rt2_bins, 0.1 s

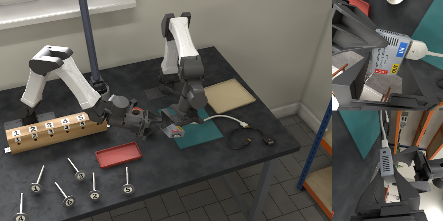R 349 155 105, 40 89 -24, -17 32 93, 25. L 381 182 117, 17 -32 -93, -11 94 -34, 75. Camera 1369 -279 1178, -68 30 -67, 38 93 3

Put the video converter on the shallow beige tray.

0 128 128 128 128 128 128 205 128 128 128 128 128 129 68
